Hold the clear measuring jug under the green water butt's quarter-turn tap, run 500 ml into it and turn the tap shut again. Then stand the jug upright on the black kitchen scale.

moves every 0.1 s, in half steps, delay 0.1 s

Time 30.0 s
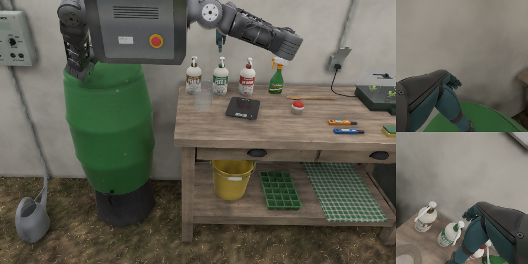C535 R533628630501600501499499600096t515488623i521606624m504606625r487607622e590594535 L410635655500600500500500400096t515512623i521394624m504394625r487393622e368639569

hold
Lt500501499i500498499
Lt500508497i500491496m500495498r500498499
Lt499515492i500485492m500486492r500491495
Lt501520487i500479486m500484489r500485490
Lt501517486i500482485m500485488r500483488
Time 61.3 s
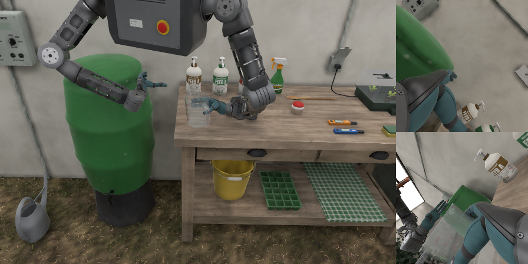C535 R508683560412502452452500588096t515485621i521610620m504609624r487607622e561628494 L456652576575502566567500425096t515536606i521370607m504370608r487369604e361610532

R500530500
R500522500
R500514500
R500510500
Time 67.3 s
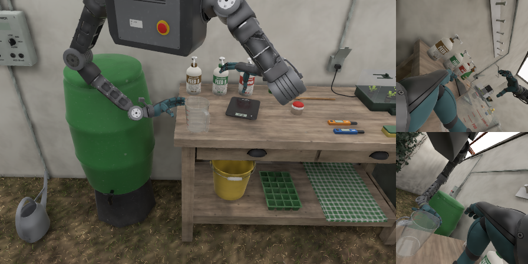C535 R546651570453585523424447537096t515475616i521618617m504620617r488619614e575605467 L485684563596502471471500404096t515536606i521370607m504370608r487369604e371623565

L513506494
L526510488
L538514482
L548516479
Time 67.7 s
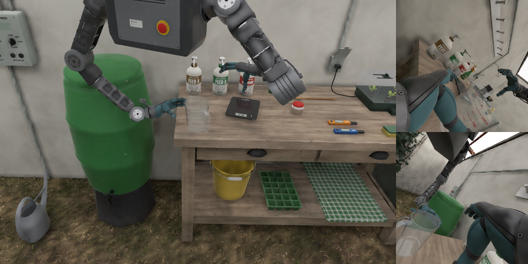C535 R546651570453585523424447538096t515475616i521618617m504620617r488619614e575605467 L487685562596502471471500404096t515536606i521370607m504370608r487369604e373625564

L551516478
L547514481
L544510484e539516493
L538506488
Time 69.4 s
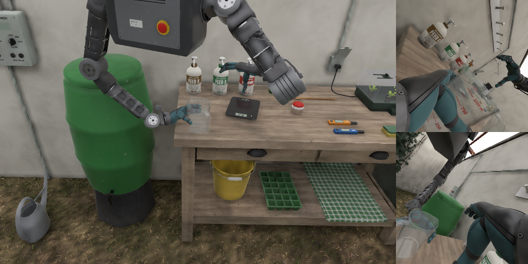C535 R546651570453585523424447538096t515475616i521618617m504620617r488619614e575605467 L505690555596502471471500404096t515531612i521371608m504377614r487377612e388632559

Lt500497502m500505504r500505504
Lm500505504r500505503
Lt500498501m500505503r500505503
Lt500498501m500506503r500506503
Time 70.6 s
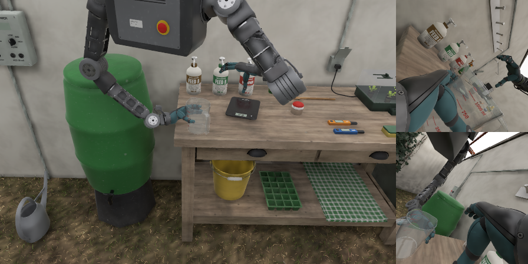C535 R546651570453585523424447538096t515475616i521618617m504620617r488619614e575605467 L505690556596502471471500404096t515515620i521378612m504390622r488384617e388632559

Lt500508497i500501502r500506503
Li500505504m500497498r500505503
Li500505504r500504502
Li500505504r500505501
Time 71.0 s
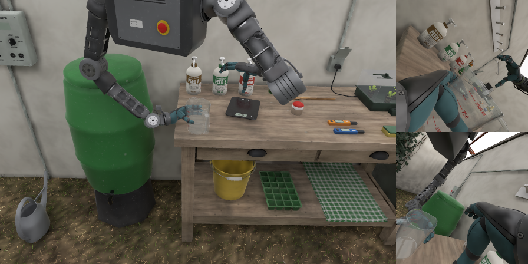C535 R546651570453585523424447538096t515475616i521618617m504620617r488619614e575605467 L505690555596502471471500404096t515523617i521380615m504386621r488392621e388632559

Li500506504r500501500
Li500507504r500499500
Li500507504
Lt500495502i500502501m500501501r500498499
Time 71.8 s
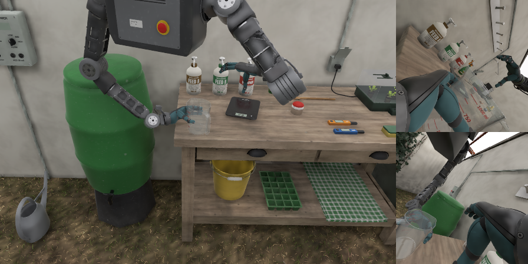C535 R546651570453585523424447538096t515475616i521618617m504620617r488619614e575605467 L505690555596502471471500404096t515517620i521390621m504389622r488392621e388632559

Lt500494502i500504502
Lt500493502i500506502m500503501r500503501
Lt500492502i500508503m500503501r500504501
Lt500491502i500509503m500503501
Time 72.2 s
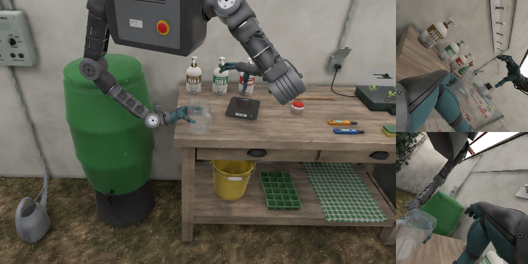C535 R546651570453585523424447538096t515475616i521618617m504620617r488619614e575605467 L505690555596502471471500404096t515514621i521391622m504392623r488394621e388632559

Lt500490502m500504501
Lm500503501
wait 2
Rt500508505i500489507m500488507r500489507 L500494500
Rt500512507 L500486500
Ri500487507m500488506r500488506 L500468500
Rt500507503i500487503m500488502r500488502 L500452500
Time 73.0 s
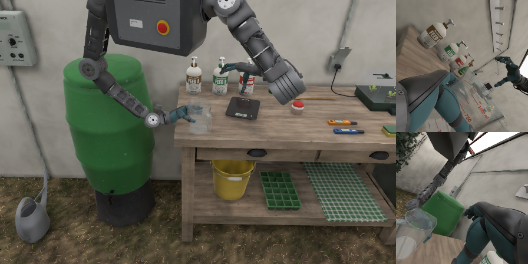C535 R546651570453585523424447538096t515481620i521610622m504611623r488611619e575605467 L505688555596502471471500404096t515514621i521392622m504393624r487395621e387632559

Rt500513502i500489502m500489501r500489501 L495438496500496500500
Rt500511502i500489501m500487501r500488500 L489434490500490500500
Rt500507501i500488500m500487500r500488500 L480432480500480500500
Rt500506500i500489500m500488500r500488500 L472434473501472498500
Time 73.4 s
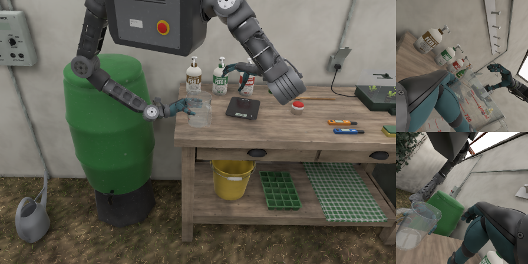C535 R546651570453585523424447538085t515496624i521595626m504596625r488597622e575605467 L504677555597502474474500403096t515514621i521392622m504393624r487395621e379628556

Rt500512500i500490500m500488500r500488500 L465436468501468498500
R500502500t500511500i500489500m500488500r500488500 L461436467500464500500
Rt500511500i500490500m500493500r500494500 L461436467498462499500
Rt500511500i500495500m500495500r500495500 L462436465499462497500
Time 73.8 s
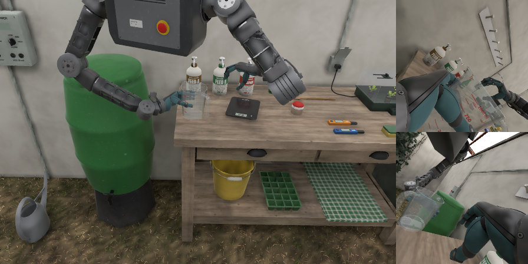C535 R546651570453585523424447538059t515507625i521581626m504580625r488581622e575605467 L497663550600503496496500400096t515514621i521392622m504393624r487395621e372622540

Rt499500500m500499500r500497500 L467440469501466498500e494470440
Rt500504499i500495499m500496499 L472450473500472500500
Rt500504500i500499500m500498500 L480464480501480498500t500491502r500504501
L488478487501488498500
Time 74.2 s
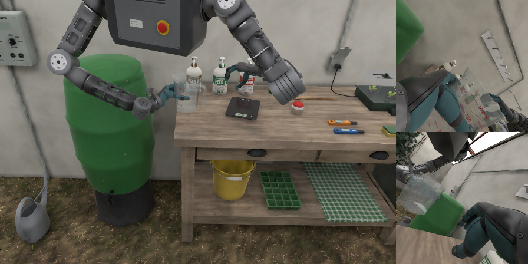C535 R546651570453585523424447538047t515513624i521575626m504576625r488576622e575605467 L489651544598503521521500402096t515514621i521392622m504393624r487395621e370615527

Rt500504500i500499500
Rt500502500i501500500 L500498500500498500500
hold
Ri500501500
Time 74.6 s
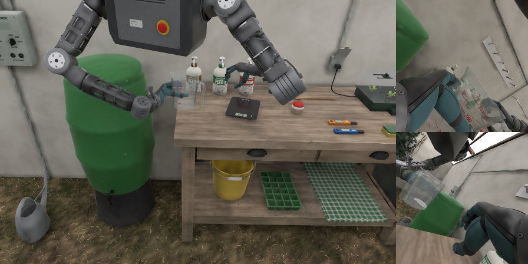C535 R546651570453585523424447538040t515519624i521573625m504574625r488575622e575605467 L488648542596502526526500404096t515514621i521392622m504393624r487395622e370613524

hold
B499503498
B497508494
B494515489
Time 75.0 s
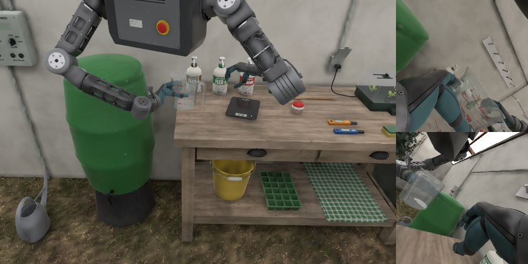C535 R546651569453585524424447538040t515519624i521574625m504574625r488575622e575605467 L488648542597502526526500403096t515514621i521392622m504393624r487395622e370613524

B490522484
B487529480
B485535476
B481540472
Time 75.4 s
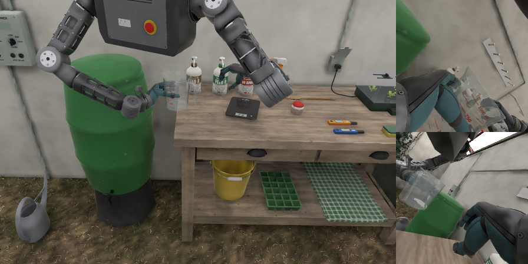C535 R537651565454585526426447542040t515519624i521574625m504574625r488575622e563605462 L477649541598502521521500402096t515514621i521392622m504393624r487395622e361614528

B477544468
B475549465
B472553462
B467555460
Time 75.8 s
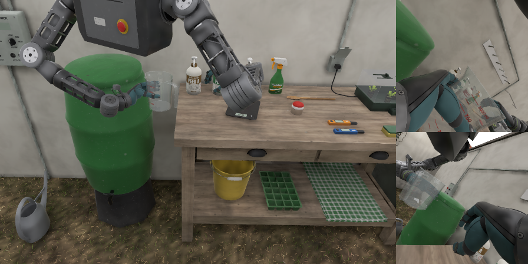C535 R519651558457585530430447548040t515519624i521574625m504574625r488575622e536605453 L457648540599502512512500401096t515514621i521392622m504393624r487395622e341613537

B463557457
B461559455
B458560454
B454559454
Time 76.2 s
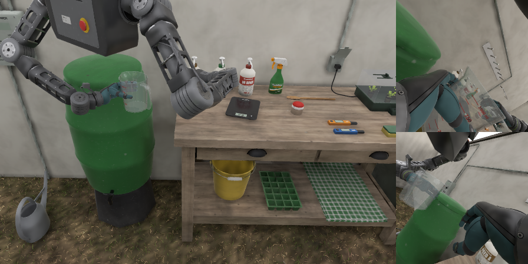C535 R493651547461585535437447557040t515519624i521574625m504574625r488575622e499605442 L430648537600502499499500400096t515514621i521392622m504393624r487395622e315614549

Lt500492502i499507503r501504501 B452557454
B450556454
B449554454
B449551455
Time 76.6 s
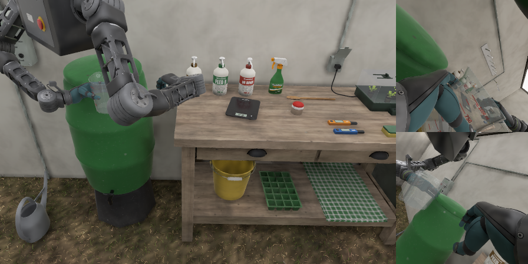C535 R464651535466585540445447565040t515519624i521574625m504574625r488575622e455605430 L400648533599502486486500401096t515515621i520392622m504394624r488396622e288614561

B450546457
B451542459
B453538461
B455534464
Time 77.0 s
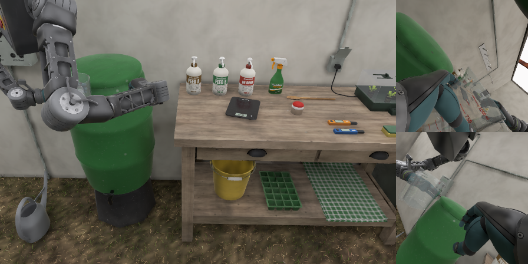C535 R436651524471585544454447571040t515519624i521574625m504574625r488575622e413605421 L372649530596502474473500404096t515515621i520392623m504394624r488396622e264614572

B458530467
B462526471
B467521475
B473517479
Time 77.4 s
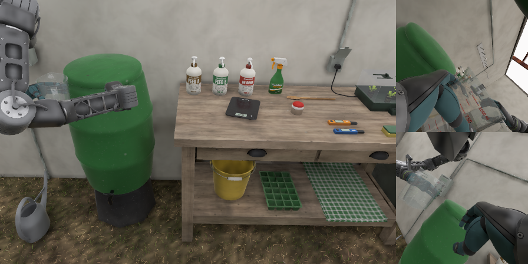C535 R414651516475585547460447575040t515519624i521574625m504574625r488575622e380605416 L351649528594502465465500406096t515515621i520392623m504394624r488396622e247614581

B478513483
B484509487
L501498498 B490506492
hold
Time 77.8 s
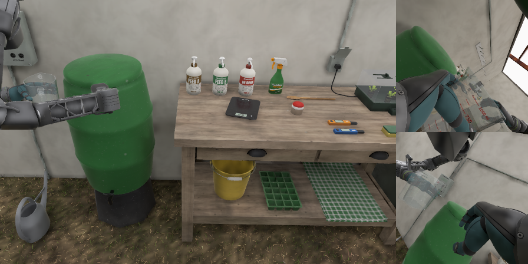C535 R403651511478585548464447577040t515519624i521574625m504574625r488575622e363605413 L341649526592502460460500408096t515515621i520392623m504394624r488396622e238614585

hold
hold
hold
hold
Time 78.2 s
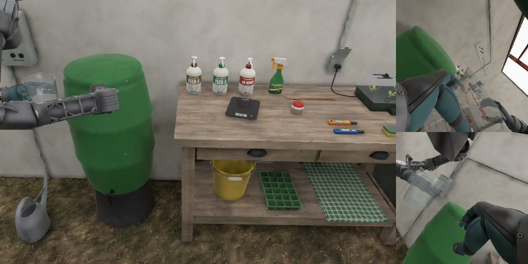C535 R403651511478585548464447577040t515519624i521574625m504574625r488575622e361605413 L341648526592502460460500408096t515515621i520392623m504394624r488396622e238613585

hold
L500500500
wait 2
R500502500 L500500500
R500506500 L500506500
R500512500e500514500 L500512500e500514500
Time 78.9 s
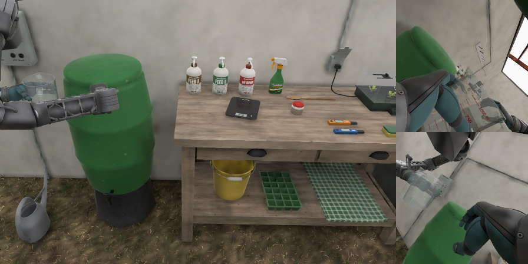C535 R403651511478585548464447577040t515519624i521574625m504574625r488575622e361605413 L341648526592502460460500408096t515515621i520392623m504394624r488396622e238613585

R500520500e501522498 L500520500e498522499
R500526500e501528498 L500526500e497528501
R500530500e500532500 L500530500e500532500
R500538500e500540500 L500538500e500540500
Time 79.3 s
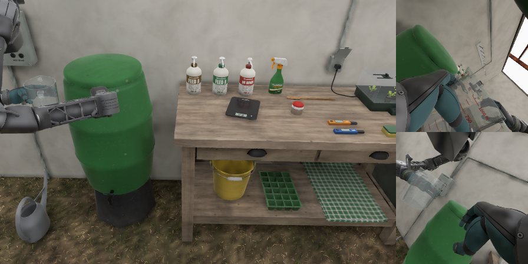C535 R403655511478585548464447577040t515519624i521574625m504574625r488575622e361609413 L341653526592502460460500408096t515515621i520392623m504394624r488396622e237617585

R500546500e500544500 L500544500e500544500
R500550500e499546502 L500550500e503546499
R500552500e499546504 L500552500e504546499
R500550500e499546502 L500548500e503544499
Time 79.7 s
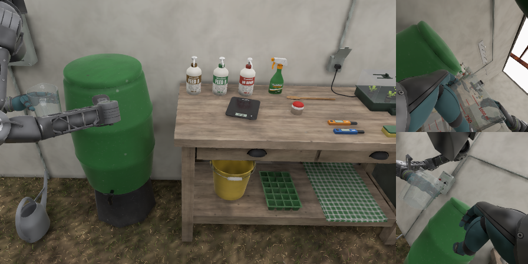C535 R403664511478585548464447577040t515519624i521574625m504574625r488575622e361618413 L341662526592502460460500408096t515515621i520392623m504394624r488396622e238626585

R500544500e500544500 L500542500e500544500
R500544500e500544500 L500542500e500544500
R500544500e500544500 L500544500e500544500
R500544500e500544500 L500544500t501491501i501507502r499503501e500544500
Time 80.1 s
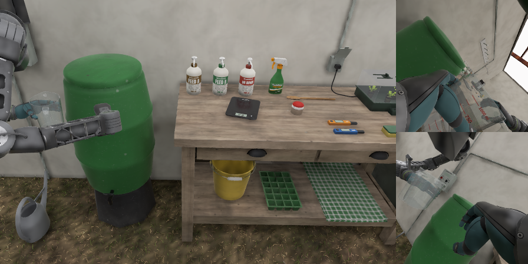C535 R403674511478585548464447577040t515519624i521574625m504574625r488575622e361628413 L341672526592502460460500408096t515515621i520392623m504394624r488396622e238636585

R500542500e500544500 L500544500e500544500
R500540500e500542500 L500540500e500542500
R500540500e501540498 L502538501e500540500
R500542500e500542500 L500540500e500542500
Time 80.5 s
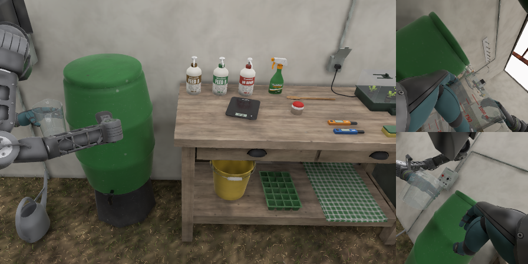C535 R403683511478585548464447577040t515519624i521574625m504574625r488575622e361637413 L341681526592502460460500408096t516514621i521392622m504394624r487396622e238645585

R500544500e500544500 L500542500e500542500
R500542500e500542500 L500542500e500542500
R500540500e501540498 L500540500e500542500
R500544500e500542500 L501544498e500544500
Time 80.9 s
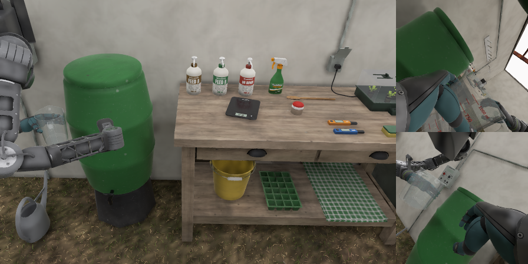C535 R403692511478585548464447577040t515519624i521574625m504574625r488575622e361645413 L341690526592502460460500408096t516514621i521392622m504394624r487396622e238654585

R500544500e500544500 L500542500e500544500
R500542500e500544500 L500542500e498542499
R502542501e500544500 L500544500t499492502r501504501e500544500
R500544500e500544500 L500544500e500544500
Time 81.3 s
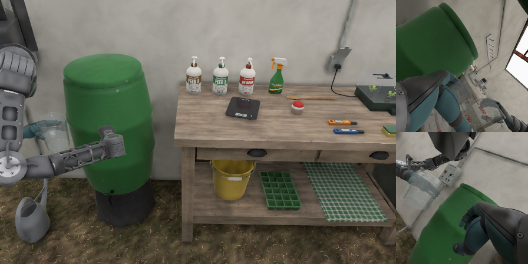C535 R403701511478585548464447577040t515519624i521574625m504574625r488575622e361655413 L341699526592502460460500408096t516514621i521392622m504394624r487396622e238663585

R500542500e500544500 L500540500e500542500
R500540500e500542500 L500540500e498542499
R500544500e500544500 L500542500e500544500
R500546500e500544500 L500546500e500546500
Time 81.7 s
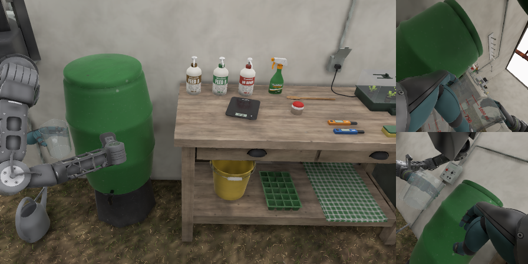C535 R403710511478585548464447577040t515519624i521574625m504574625r488575622e361664413 L341708526592502460460500408096t515515621i521393623m504394624r487396622e238672585

R500544500e500544500 L500544500e500544500
R500544500e500544500 L500542500e500544500
R500544500e500544500 L500542500e500544500
R500544500e500544500 L500544500i499506502r501503501e500544500
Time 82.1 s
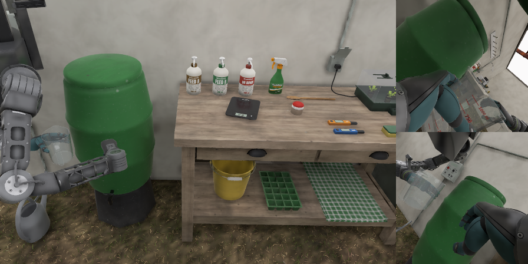C535 R403721511478585548464447577040t515519624i521574625m504574625r488575622e361675413 L341718526592502460460500408096t515515621i521393623m504394624r487396622e238683585

R500542500e500544500 L500544500e500544500
R500544500e500544500 L500544500e500544500
R500544500e500544500 L500542500e500544500
R500544500e500544500 L500542500e500544500
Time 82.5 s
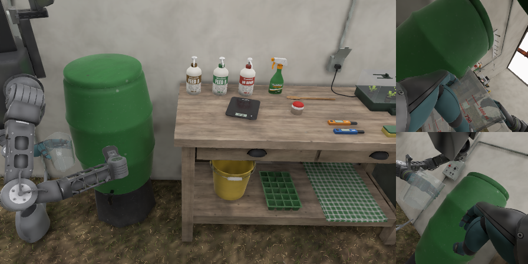C535 R403729511478585548464447577040t515519624i521574625m504574625r488575622e361682413 L341726526592502460460500408096t515515621i521392622m504394624r488395622e238690585

R500544500e500544500 L500544500e500544500
R500542500e500542500 L500544500e500544500
R500544500e500542500 L500544500e500542500
R500542500e500542500 L500540500e500542500
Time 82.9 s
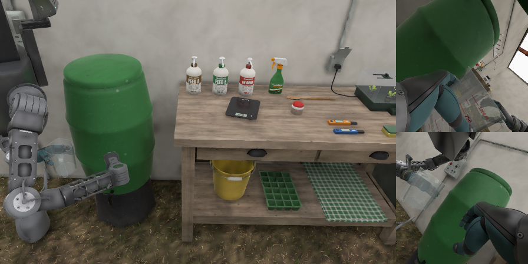C535 R403738511478585548464447577040t515519624i521574625m504574625r488575622e361691413 L341736526592502460460500408096t515515621i520392622m504394624r488395622e238700585

R500540500e500542500 L502538501e498542499
R500536500e501542498 L500536500e497542501
R500532500e501540496 L500532500e496540501
R500526500e501530498 L500526500t501492502r500503501e497532501
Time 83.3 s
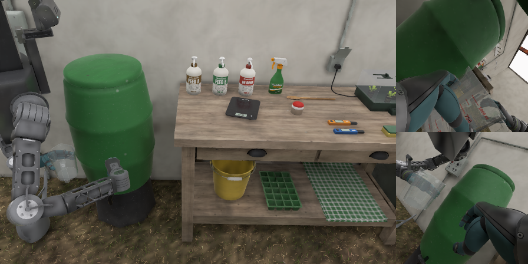C535 R403747511478585548464447577040t515519624i521574625m504574625r488575622e361700413 L341744526592502460460500408096t515515621i520392622m504394624r488395622e238708585

R500520500e500520500 L500520500e500520500
R500512500e500512500 L500512500e500512500
L500506500
R500502500
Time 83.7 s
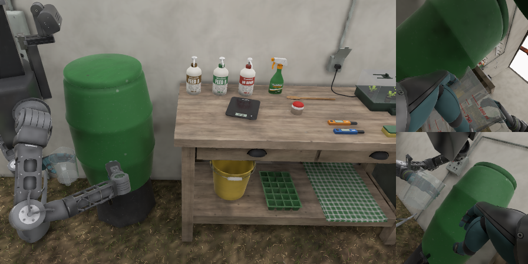C535 R403751511478585548464447577040t515519624i521574625m504574625r488575622e361705413 L341748526592502460460500408096t515515621i520392622m504394624r487396622e237713585

hold
hold
hold
R500504500 L500502500
R500510500e500508500 L500510500e500510500
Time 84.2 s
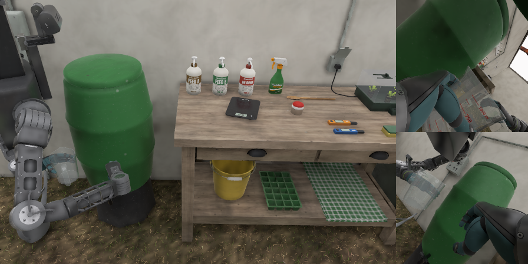C535 R403751511478585548464447577040t515519624i521574625m504574625r488575622e361705413 L341748526592502460460500408096t515515621i520392622m504394624r487396622e237713585

R500520500e500520500 L500520500e500520500
R500530500e500532500 L500532500e500532500
R500540500e500540500 L500540500e500540500
R500550500e499546502 L500548500e502546501
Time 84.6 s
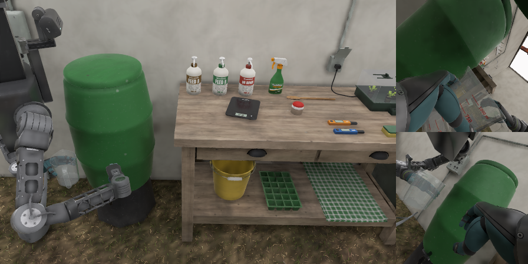C535 R403756511478585548464447577040t515519624i521574625m504574625r488575622e361709413 L341753526592502460460500408096t515515621i520392622m504394624r487396622e238717585

R500554500e499548504 L500552500e504548499
R500552500e499546502 L500552500e503546499
R500546500e500544500 L500546500e501544498
R500542500e500544500 L500542500e500544500
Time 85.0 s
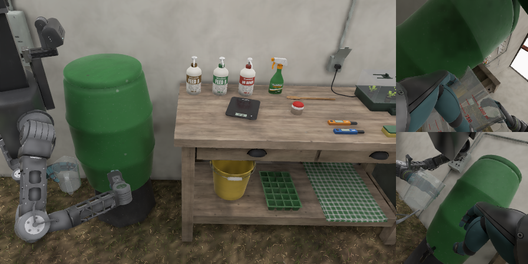C535 R403767511478585548464447577040t515519624i521574625m504574625r488575622e361719413 L341764526592502460460500408096t515515621i520392622m504394624r487396622e238727585

R500542500e500544500 L501542498e500544500
R500546500e500544500 L500544500e500544500
R500544500e500542500 L500542500e500542500
R500540500e500540500 L500540500e500540500
